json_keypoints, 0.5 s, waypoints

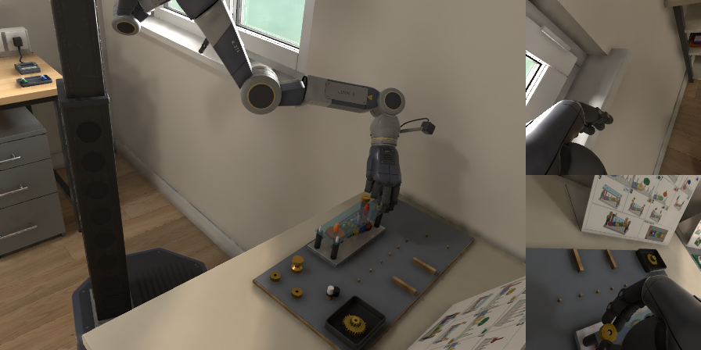R 489 -503 89, 0 0 -100, -46 -89 0, 15, tips 14 33 124, 24 62 125, 6 62 125, -9 41 59, -21 40 53. L 315 178 252, -16 6 -98, -92 34 17, 96, tips 15 12 123, 21 -106 124, 4 -106 125, -13 -107 122, -28 -104 102. Base. Camera -162 -1142 671, 39 76 -53, 91 -41 8
{"right": {"points": [488.3, -503.4, 208.7, 496.5, -488.0, 88.7, 480.6, -518.7, 88.7], "thumb": [13.8, 32.7, 123.8], "index": [23.8, 62.4, 124.8], "middle": [6.5, 62.3, 124.9], "ring": [-9.5, 40.6, 58.6], "little": [-21.2, 40.2, 53.1]}, "left": {"points": [335.2, 170.7, 370.6, 261.8, 197.3, 262.6, 369.1, 158.1, 242.3], "thumb": [15.0, 12.1, 123.1], "index": [21.1, -105.7, 124.2], "middle": [4.0, -106.2, 125.3], "ring": [-12.5, -106.9, 121.6], "little": [-28.1, -104.4, 102.2]}, "base": [0.0, 0.0, 0.000]}

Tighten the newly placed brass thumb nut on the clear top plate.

{"right": {"points": [488.2, -506.5, 211.7, 483.1, -486.6, 91.8, 492.8, -524.6, 91.5], "thumb": [13.8, 30.7, 123.8], "index": [23.8, 64.4, 124.8], "middle": [6.5, 64.3, 124.9], "ring": [-9.5, 40.6, 59.7], "little": [-21.0, 39.8, 54.8]}, "left": {"points": [334.0, 170.7, 370.9, 260.7, 197.4, 262.8, 368.0, 158.2, 242.6]}, "base": [0.1, 0.1, 0.000]}
